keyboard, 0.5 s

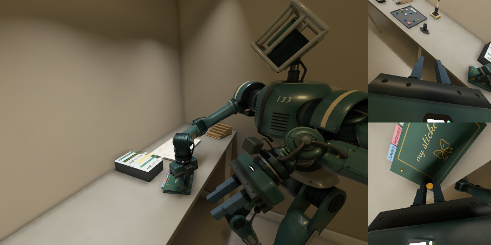R -20 479 589, 0 100 0, 82 0 57, 17. L 53 278 278, -80 60 -7, -9 -1 100, 30. Base. Camera 510, -2 31 95, 100 5 0

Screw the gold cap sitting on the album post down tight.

R> d1 r3 e5 z10
